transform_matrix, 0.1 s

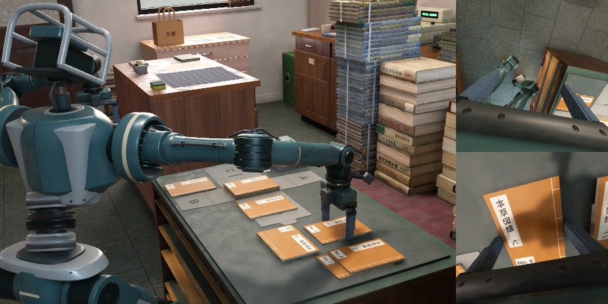R 249 -683 26, 0 1 -100, -73 -68 0, 110. L 370 154 225, 0 0 -100, 67 -74 0, 110. Base. Camera -1055 -912 726, 87 36 -34, 37 -93 -5
right matrix: 0.680 -0.733 -0.004 0.249 -0.733 -0.680 0.008 -0.683 -0.008 -0.003 -1.000 0.026; gripper: 0.110
left matrix: 0.742 0.670 -0.003 0.370 0.670 -0.742 0.002 0.154 -0.001 -0.003 -1.000 0.225; gripper: 0.110
base: 0.000 0.000 0.000

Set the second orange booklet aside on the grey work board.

right matrix: 0.674 -0.739 -0.003 0.240 -0.739 -0.674 0.008 -0.690 -0.008 -0.003 -1.000 0.044
